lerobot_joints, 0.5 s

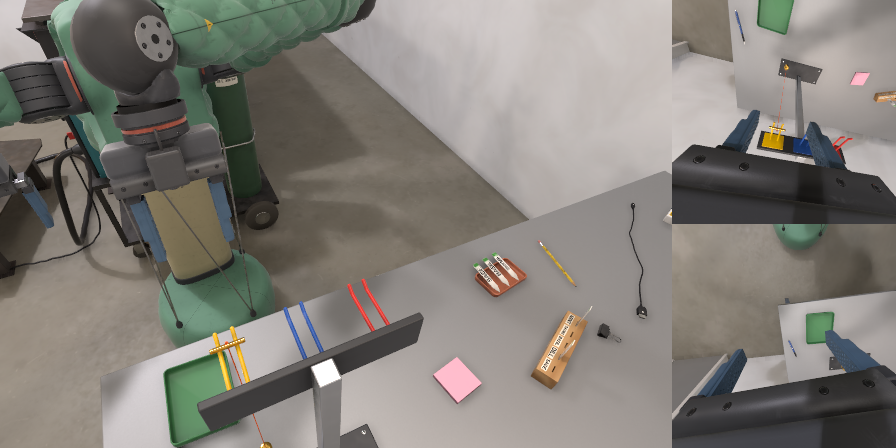R joints 124 60 -102 118 -67 98 -123, 629 -303 1302, 0 0 -100, 0 100 0, 110. L joints 120 16 -98 76 101 -85 53, 898 -60 1408, 34 -3 -94, 10 99 0, 66. Torso joints 723. Camera 1256 -79 1752, -61 36 -71, 50 86 0
{"right_j1.pos": 124.2, "right_j2.pos": 60.5, "right_j3.pos": -102.1, "right_j4.pos": 118.1, "right_j5.pos": -67.4, "right_j6.pos": 97.8, "right_j7.pos": -122.6, "right_grip.pos": 100, "left_j1.pos": 119.7, "left_j2.pos": 16.3, "left_j3.pos": -98.2, "left_j4.pos": 75.9, "left_j5.pos": 101.1, "left_j6.pos": -85.1, "left_j7.pos": 53.2, "left_grip.pos": 60, "t1.pos": 723.1}

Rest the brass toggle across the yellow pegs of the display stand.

{"done": true}
